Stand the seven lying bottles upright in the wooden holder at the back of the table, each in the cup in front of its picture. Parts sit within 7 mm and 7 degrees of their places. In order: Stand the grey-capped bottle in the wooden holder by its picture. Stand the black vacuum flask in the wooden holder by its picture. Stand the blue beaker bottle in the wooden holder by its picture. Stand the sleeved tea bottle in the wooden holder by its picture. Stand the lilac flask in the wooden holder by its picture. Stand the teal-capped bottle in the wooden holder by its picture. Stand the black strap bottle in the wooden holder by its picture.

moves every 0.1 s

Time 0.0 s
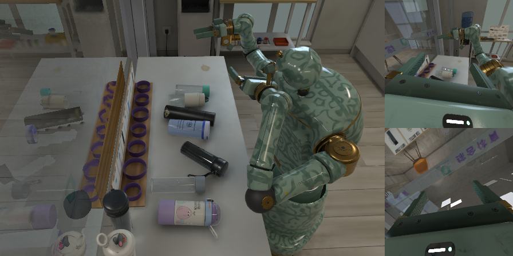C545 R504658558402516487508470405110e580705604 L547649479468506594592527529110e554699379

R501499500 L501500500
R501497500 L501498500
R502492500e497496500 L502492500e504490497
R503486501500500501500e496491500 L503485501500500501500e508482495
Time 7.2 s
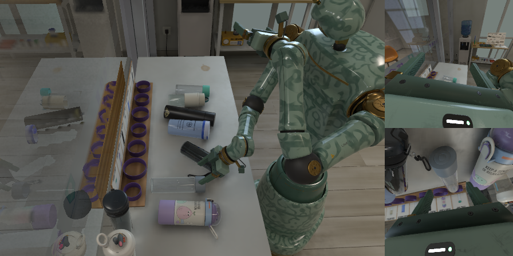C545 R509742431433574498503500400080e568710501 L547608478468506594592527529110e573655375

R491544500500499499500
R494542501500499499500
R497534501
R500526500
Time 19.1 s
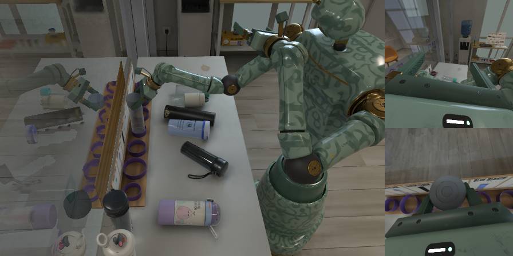C545 R433718512429569488482498598066e543696518 L547608479468506594592527529110e573655375

hold
hold
hold
R501500500500500500520
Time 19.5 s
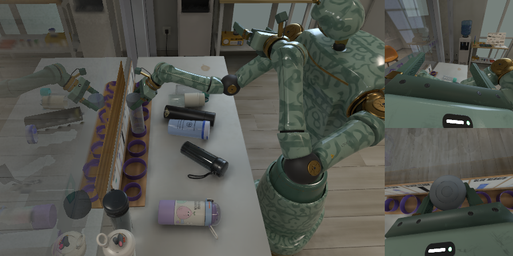C545 R433718512429569488482498598068e543695518 L546608479468506594592527529110e573655375

hold
hold
R500499500
hold
hold
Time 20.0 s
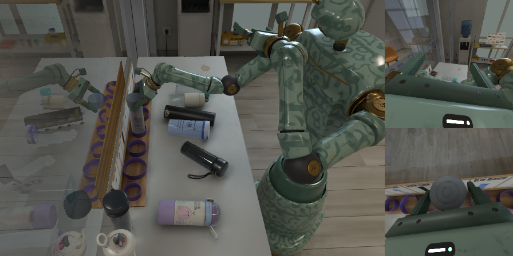C545 R433718512429569488482498598086e543695518 L546608479468506594592527529110e573655375

hold
hold
R516498504
R533497508503497500500
R544502514515488500500
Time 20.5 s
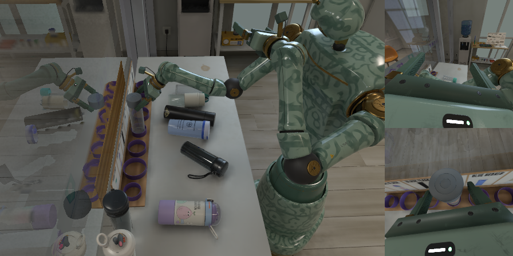C545 R440718514429569488480496598086e548701517 L546609478468506594592527529110e573655375

R546508519528478500500
R541513520536470499500
R534514518539466497492
R530514516540463496500
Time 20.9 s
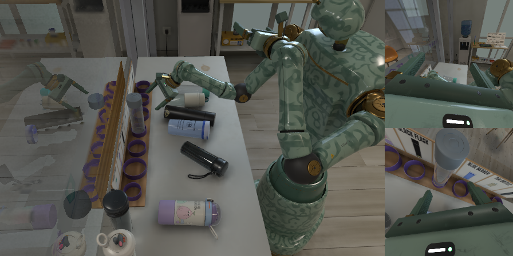C545 R457722521432573495446455571079e559712527 L546608479468506595592527529110e573655375

R529514515540462495500
R529514515539462494500
R529515514537461493500
R530514513536460492500
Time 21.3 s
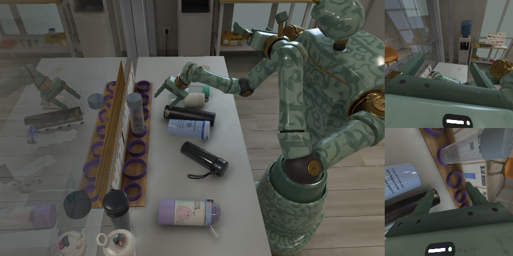C545 R469728527438579503421438499078e566715544 L547608479468506594592527529110e573655375

R531513512535459491500
R532512511533458490500
R533511511532458489500
R536510510531458489500
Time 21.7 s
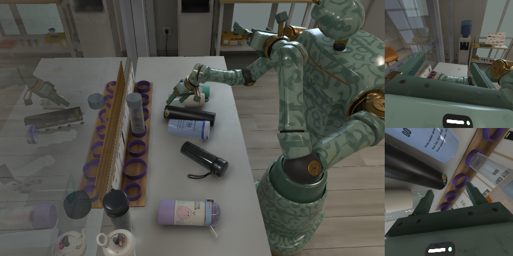C545 R482733532445583508438466429078e571712562 L547608479468506594592527529110e573655375

R540509509528460489500e515487537
R542507506520470491500
R538504504512482494500
R524502502506491497500
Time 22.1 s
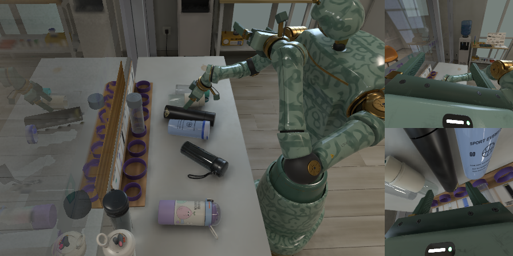C545 R499736535450586511474498403078e578708575 L547608479468506594592527529110e573655375

hold
hold
R500500500500500499500
hold
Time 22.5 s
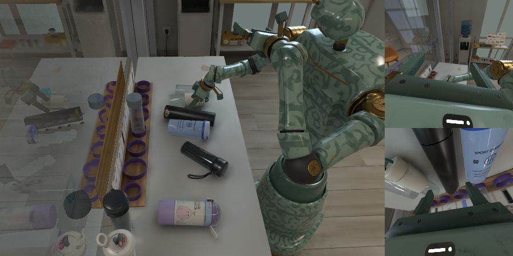C545 R501737535451586512477500403078e579707577 L546608479468506594592527529110e573655375

hold
R495512502
R490523504
R490528504500500499500
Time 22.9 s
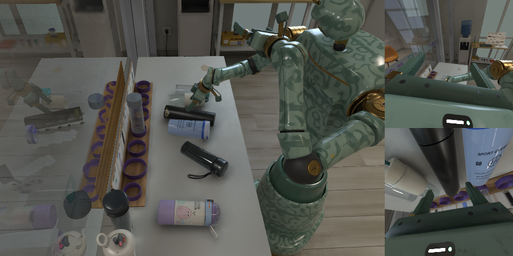C545 R498742536451587512477500403078e579708577 L547608479468506594592527529110e573655375

R492526502499499499500
R495521501
R498516501500500500500e503504496
R499514501
